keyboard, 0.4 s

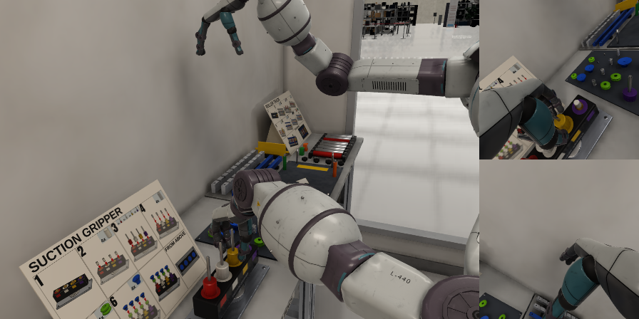R -70 88 1226, 0 100 0, -91 0 42, 119, tips 21 -14 152, 30 130 154, 6 130 155. L -38 554 788, 0 100 0, 68 0 -73, 39, tips 21 -28 153, 33 -87 154, 9 -88 154. Base. Camera 670, -1 36 93, 100 4 0

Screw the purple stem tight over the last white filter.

L> d29 r40 w30 q9 z3 thumb 0 1 0 index 0 -1 0 middle 0 -2 0
